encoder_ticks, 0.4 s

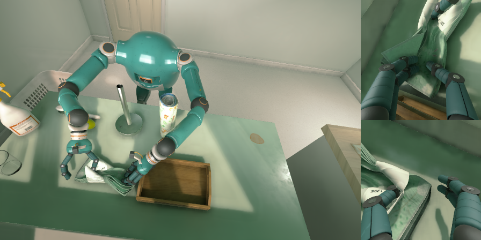R joints 102 49 -42 80 43 -69 111, 795 -140 793, 74 13 -66, 35 -91 22, 70, tips 0 -45 145, 12 43 147, -12 43 147. L joints 112 47 -57 56 -78 53 -154, 786 49 783, 41 -65 -64, -90 -18 -39, 15, tips 0 20 147, 12 -14 147, -12 -10 146. Torso joints 229. Camera 990 231 1511, -60 2 -80, -10 99 10
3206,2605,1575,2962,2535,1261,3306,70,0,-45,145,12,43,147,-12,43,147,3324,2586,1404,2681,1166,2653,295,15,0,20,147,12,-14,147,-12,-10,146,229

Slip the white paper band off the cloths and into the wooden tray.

3207,2604,1575,2957,2534,1263,3304,55,0,-38,145,12,43,147,-12,43,147,3318,2580,1401,2674,1163,2650,288,20,0,22,148,12,-14,147,-12,-15,147,229
